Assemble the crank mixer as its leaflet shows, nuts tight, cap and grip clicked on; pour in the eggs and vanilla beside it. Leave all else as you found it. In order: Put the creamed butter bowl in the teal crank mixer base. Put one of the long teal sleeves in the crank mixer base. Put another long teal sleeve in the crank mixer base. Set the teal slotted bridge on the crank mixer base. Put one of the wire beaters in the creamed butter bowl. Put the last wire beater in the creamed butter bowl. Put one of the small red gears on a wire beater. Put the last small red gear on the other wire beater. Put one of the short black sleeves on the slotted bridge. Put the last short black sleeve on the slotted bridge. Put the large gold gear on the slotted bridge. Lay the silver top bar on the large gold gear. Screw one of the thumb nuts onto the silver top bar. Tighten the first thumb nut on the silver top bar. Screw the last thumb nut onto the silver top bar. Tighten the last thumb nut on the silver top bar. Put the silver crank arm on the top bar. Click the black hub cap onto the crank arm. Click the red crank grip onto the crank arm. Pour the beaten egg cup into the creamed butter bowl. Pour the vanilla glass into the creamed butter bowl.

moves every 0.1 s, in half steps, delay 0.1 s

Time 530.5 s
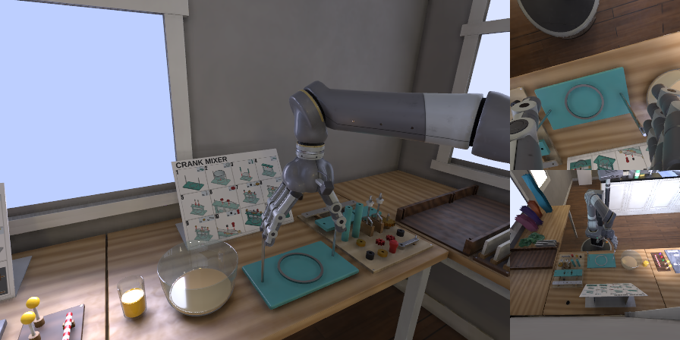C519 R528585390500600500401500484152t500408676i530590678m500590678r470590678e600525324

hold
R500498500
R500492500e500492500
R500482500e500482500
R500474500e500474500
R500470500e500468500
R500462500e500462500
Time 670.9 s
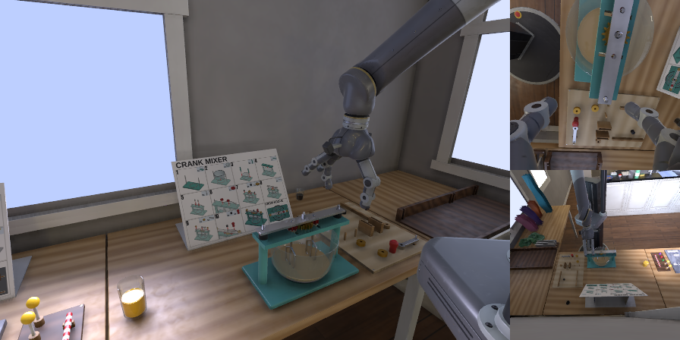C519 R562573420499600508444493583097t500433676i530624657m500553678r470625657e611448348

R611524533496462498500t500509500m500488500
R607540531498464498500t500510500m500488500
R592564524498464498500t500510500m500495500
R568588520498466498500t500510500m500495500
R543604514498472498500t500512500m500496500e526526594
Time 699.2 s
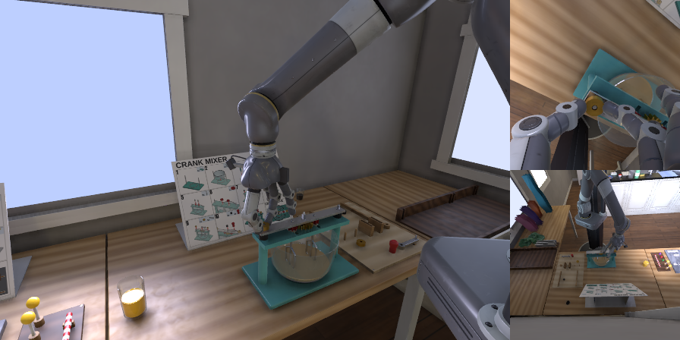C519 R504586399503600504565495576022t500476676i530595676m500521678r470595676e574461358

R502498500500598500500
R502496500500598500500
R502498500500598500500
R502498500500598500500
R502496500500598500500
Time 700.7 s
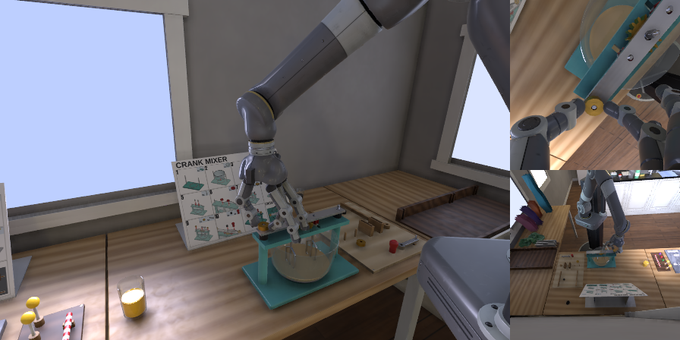C519 R504586400505600498590494456026t500473676i530595676m500523678r470595676e568462353

R500500500500398500500
R502500500500396500500i500504498m500502500r500504498
R502500500500398500500i500515492m500502500r500516491
R500500500500398500500i500517491r500517491
R500498500500396500500i500520487r500516490
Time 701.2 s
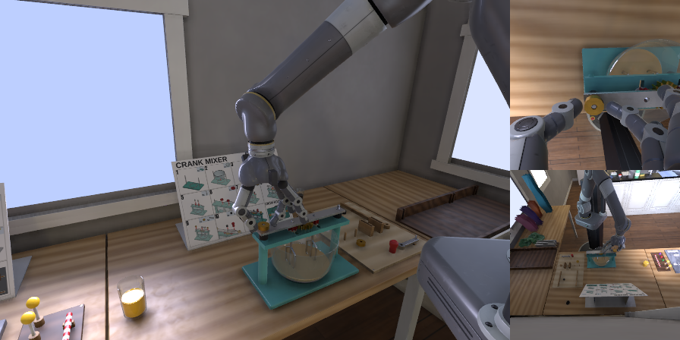C519 R504586400505600503588494548034t500469676i530600674m500527678r470600674e572461356

R500498500500398500500i500516489r500514489
R502500500500398500500i500511491r500511491
R502500500500398500500i500506495r500509493
R500500500498400500500
R500500500498402500500
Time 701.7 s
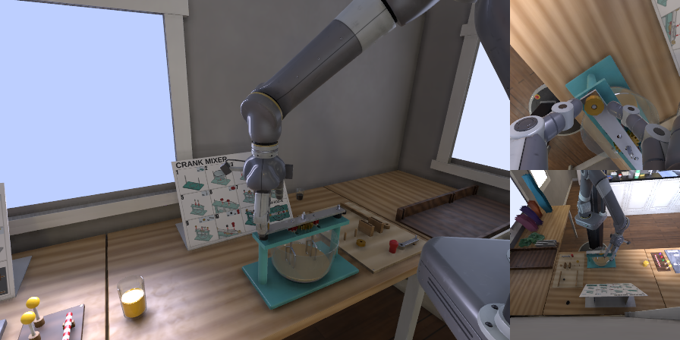C519 R504585400500600506506494600035t500469676i530621660m500528678r470623658e577460360

R502502500500404500500
R502502500500404500500
R500502500500402500500
R500504500500404500500
R502502500500434500500i500505496
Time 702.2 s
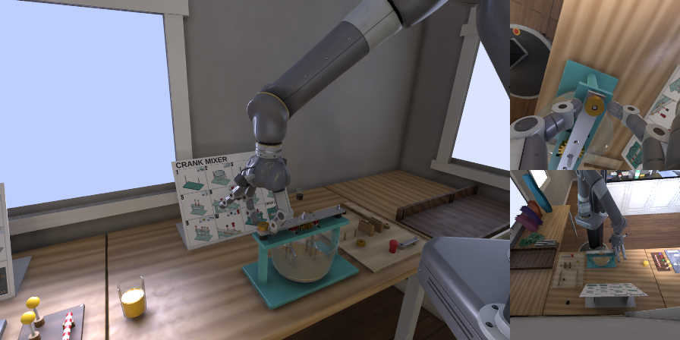C519 R504586399495600503416494554035t500469676i530621661m500528678r470625657e583460368

R502500500500474500500
hold
Ri500501499
Rt500502500m500499500
Rt500506500m500495500
hold
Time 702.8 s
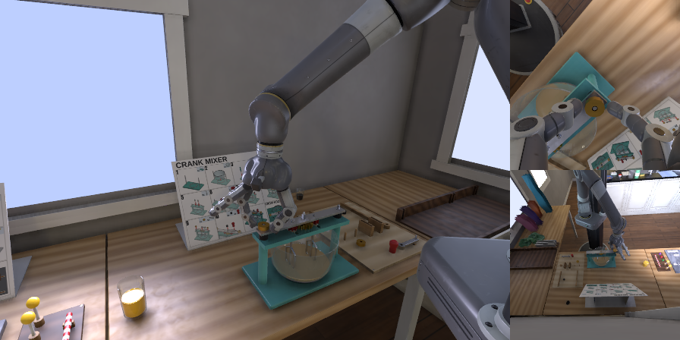C519 R504586399495600502407494536035t500470676i530625657m500528678r470625657e583460368

Rt500506500m500495500
Rt500506500m500495500
Rt500502499m500498499
Rt500514495i500497503m500480492r500498502
Rt500524489i500493506m500464482r500494505
Rt500531485i500493506m500456475r500491508
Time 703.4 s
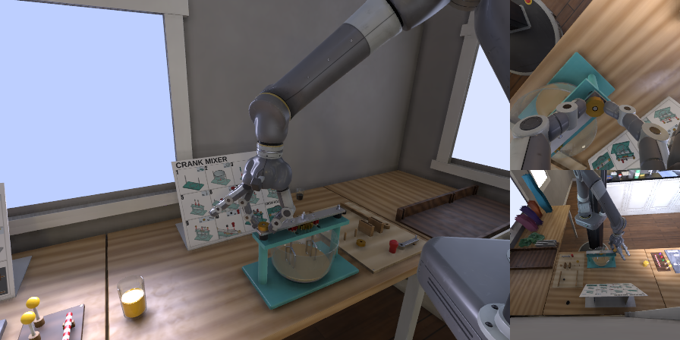C519 R504586399495600502407494536022t500476676i530623658m500522677r470623658e583460368

R500498500500520500500i500492506m500457476r500492507
R500498500500546500500i500492506r500492506
R500498500500560500500i500492506m500457476r500492505
R500498502500564500500i500492505
R500498502500564500500i500492505r500499500
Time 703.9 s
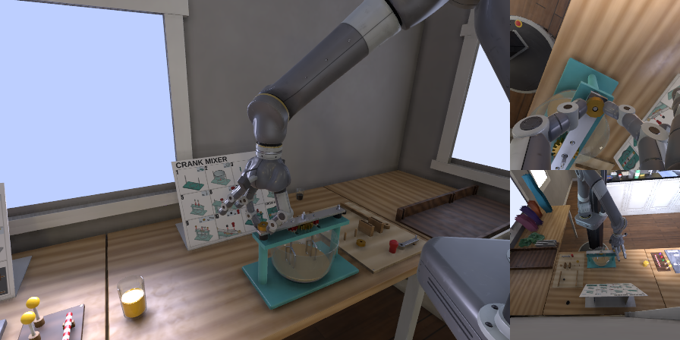C519 R504587399496600504430495571021t500477675i530610669m500521677r470605672e581460366

R500498500500564500500i500493504
R500498500500564500500i500493504
R500496502500564500500
R500496502500564500500i500495502
R502498502502564500500
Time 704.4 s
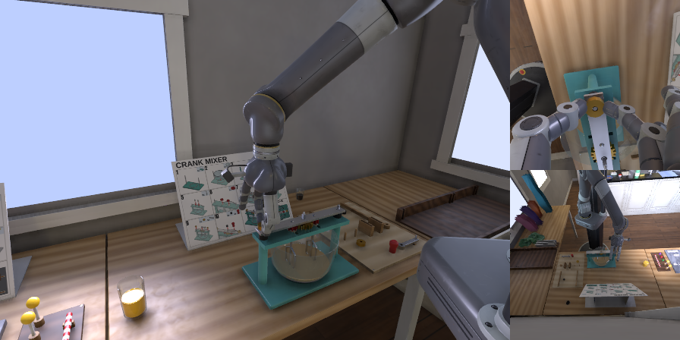C519 R504587399499600505479495598021t500477675i530601674m500521677r470602674e578460362

R502498500502544500500i500497501
R502496502500518500500i500496502
hold
hold
R502500500
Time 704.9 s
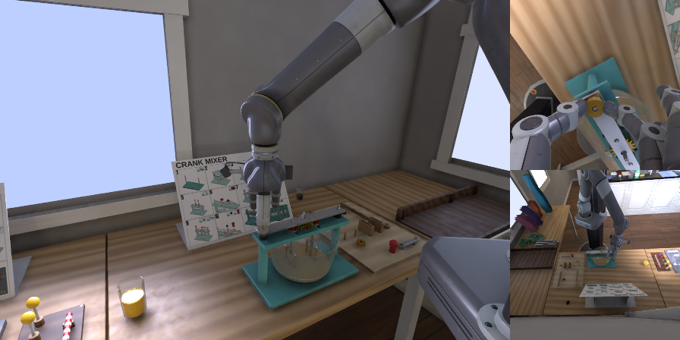C519 R504587399500600505506495600021t500477675i530595676m500521677r470602674e577460361

hold
hold
hold
R500500500
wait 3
R502498500500498500500t500526489m500462481r500506497
R502496502500494500500t500511496m500483494r500502499
R502496502500482500500t500499500m500500501r500499500
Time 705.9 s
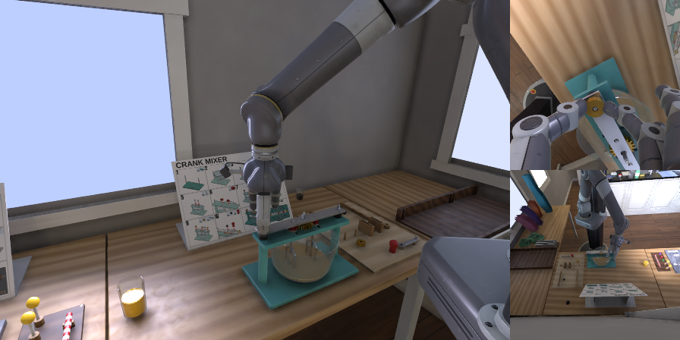C519 R504587399500600506505494600021t500477675i530594677m500521677r470603673e577460361

R502498502500466500500t500498500m500501500
R502498502500440500500t500498500m500503500r500498501
R500500500500416500500t500497499m500503499r500497502
R500500500500408500500i500506497m500503499r500501500
R500500502500406500500r500502499
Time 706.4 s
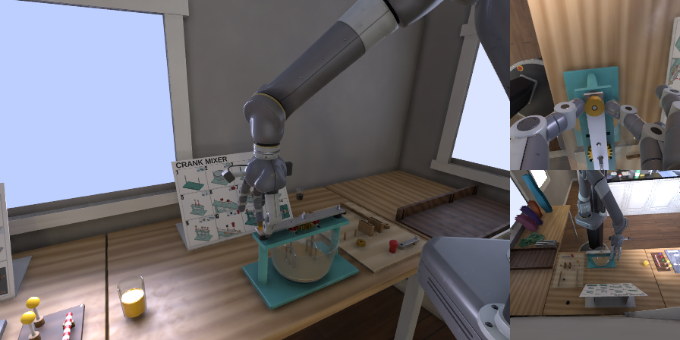C519 R504586399498600505460494591029t500473676i530594677m500525678r470602674e579460363

R500500502498406500500t500499500i500514493m500502500r500512492
R502500500498414500500t500499501i500516490r500509494
R500500500500448500500i500515490m500501501r500515489
R500500500500482500500i500512492r500511492
Rt500499500i500509493r500506495
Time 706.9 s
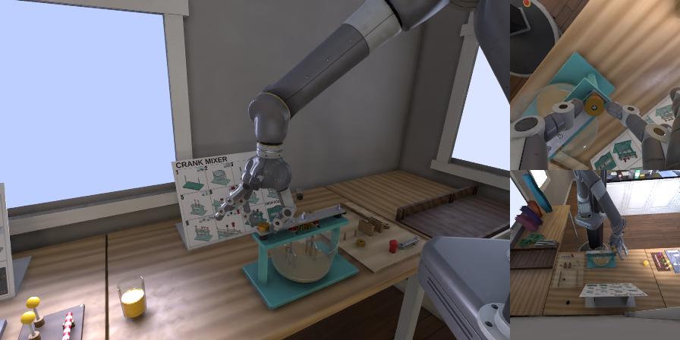C519 R504586400495600502407494537033t500471676i530612666m500527677r470611668e583460369

R500500500500502500500i500507494r500505496
Ri500505496r500507494
Ri500504497r500507494
Rt500504500m500496500
Rt500505500m500495500
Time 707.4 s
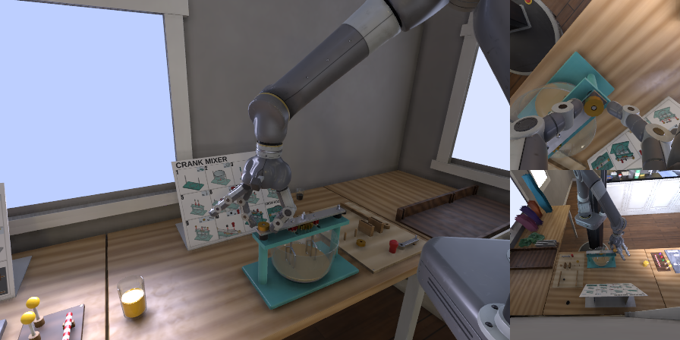C519 R504586400495600502407494536035t500470676i530624657m500528678r470622659e583461369

Rt500505500m500495500r500502498
Rt500499500m500495500
R500498500t500499500m500495500
Rt500507498m500491497
Rt500520493i500496503m500475489r500499501
Rt500530487i500493506m500461478r500495504
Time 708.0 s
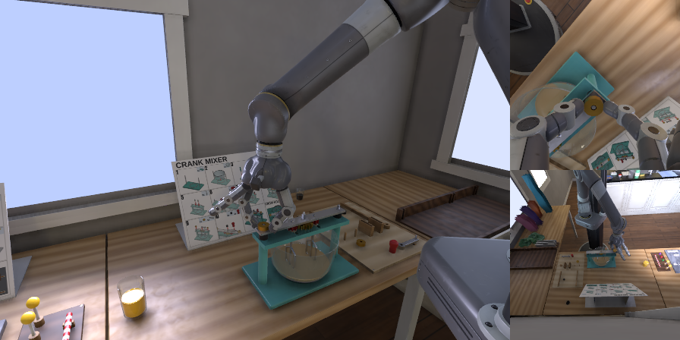C519 R504586400495600502407494536024t500474676i530623658m500521678r470622660e583461369

R500500500500504500500t500531485i500493506m500457475r500492506
R500498500500524500500t500527489i500492506m500463481r500491507
R500498500500544500500t500521493i500492506m500471487r500492506
R500498500500552500500t500515495i500492506m500479491r500492505
R500498500500550500500t500514495i500492505m500480492r500493504
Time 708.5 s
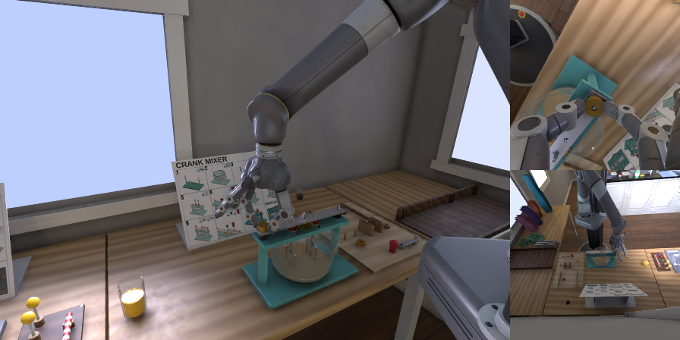C519 R504586400496600503420495560023t500475675i530612667m500521678r470609669e582460367

R500498500500530500500t500517494i500492505m500477490r500495503
Rt500519494i500496503m500473489r500493504
R500498500502502500500t500521492i500495503m500469486
Rt500524490i500497501m500465483
Rt500527488i500500499m500461479r500497501
